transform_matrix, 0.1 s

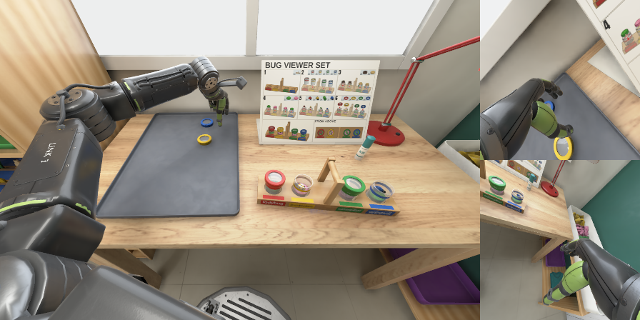R 195 -467 919, 0 0 -100, 99 -14 0, 96, tips 15 -12 123, 21 106 124, 4 106 125, -13 107 122, -28 104 102. L 642 298 827, 0 0 -100, -98 -21 0, 68, tips 15 -5 124, 24 -88 125, 6 -88 125, -10 -40 66, -21 -39 60. Base. Head 20 45. Camera 97 27 1192, 67 24 -71, 34 -94 0
right matrix: 0.142 0.990 0.002 0.195 0.990 -0.142 0.002 -0.467 0.003 0.002 -1.000 0.919; gripper: 0.096; thumb: 0.015 -0.012 0.123; index: 0.021 0.106 0.124; middle: 0.004 0.106 0.125; ring: -0.013 0.107 0.122; little: -0.028 0.104 0.102
left matrix: 0.207 -0.978 -0.002 0.642 -0.978 -0.207 0.001 0.298 -0.002 0.002 -1.000 0.827; gripper: 0.068; thumb: 0.015 -0.005 0.124; index: 0.024 -0.088 0.125; middle: 0.006 -0.088 0.125; ring: -0.010 -0.040 0.066; little: -0.021 -0.039 0.060
base: 0.000 0.000 0.000
head: 0.348 0.783

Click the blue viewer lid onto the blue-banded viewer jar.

right matrix: 0.142 0.990 0.002 0.195 0.990 -0.142 0.003 -0.467 0.003 0.002 -1.000 0.919
left matrix: 0.262 -0.965 0.005 0.666 -0.965 -0.262 0.005 0.355 -0.003 -0.006 -1.000 0.809; index: 0.024 -0.089 0.125
